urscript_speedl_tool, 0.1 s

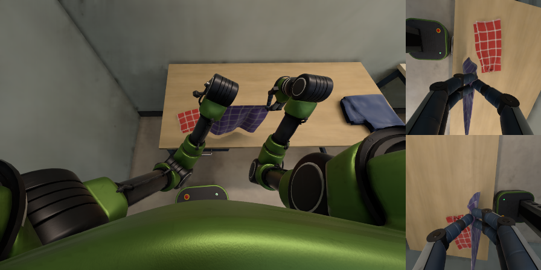R 298 531 393, 0 99 13, 11 13 -99, 0, tips 0 -9 146, 12 5 147, -12 5 147. L 47 531 387, -1 99 14, -5 -14 99, 0, tips 0 7 145, 12 -6 146, -12 -6 146. Base. Camera 1661, 0 91 42, 100 0 0

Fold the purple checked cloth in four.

speedl(in_tool([0.000, 0.000, 0.000, 0.03, 0.00, 0.00]), a=5) # right
rq_move(255) # right
set_thumb([0.000, 0.000, 0.000]) # right
set_index([0.000, 0.000, 0.000]) # right
set_middle([0.000, 0.000, 0.000]) # right
speedl(in_tool([-0.001, -0.005, -0.003, 0.00, 0.00, 0.00]), a=5) # left
rq_move(254) # left
set_thumb([0.000, 0.000, 0.000]) # left
set_index([0.000, 0.000, 0.000]) # left
set_middle([0.000, 0.000, 0.000]) # left
set_base([-0.182, -0.237, 0.00])
